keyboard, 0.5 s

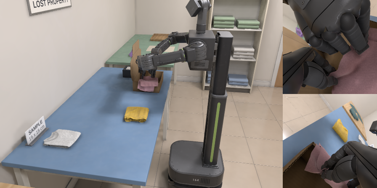R 87 703 1828, -14 99 2, -18 0 -98, 0, tips 12 29 106, 21 39 105, 4 40 106, -8 36 47, -18 35 43. L 4 714 1844, -14 99 2, -18 0 -98, 0, tips 11 -29 105, 21 -40 105, 5 -42 107, -9 -36 47, -18 -35 43. Base. Camera 821, 0 42 91, 100 1 0

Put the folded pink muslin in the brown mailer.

R> d4 f18 w21 L> d4 f16 w21
